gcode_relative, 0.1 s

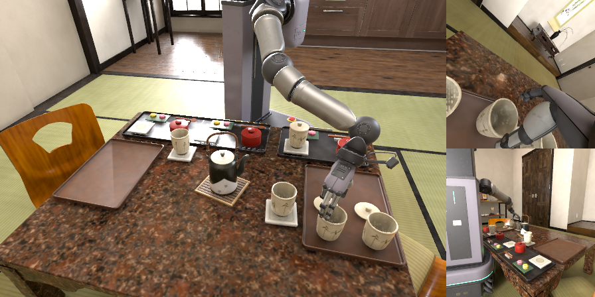R 519 -503 449, -1 1 -100, -9 -100 -1, 81, tips 13 -9 103, 20 88 105, 6 89 105, -9 34 55. Base. Camera 632 -1063 996, -53 61 -58, 77 64 -3

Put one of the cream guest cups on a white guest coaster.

G4 P0
